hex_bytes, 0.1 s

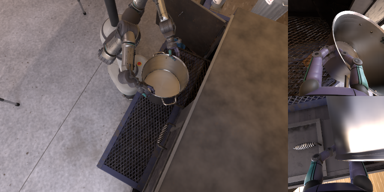R 37 800 240, 70 67 -25, 44 -12 89, 0, tips 0 -3 94, 8 5 97, -8 4 97. L 167 795 437, 33 50 -80, -82 -28 -50, 0, tips 0 7 95, 8 -4 96, -8 -4 96. Camera 1158, -1 96 27, 100 1 0

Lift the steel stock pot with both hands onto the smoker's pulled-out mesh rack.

7C08BF8A27988077C3FFF8008008008008008008008008008037387BE8628227D0FFF800800800800800800800800800
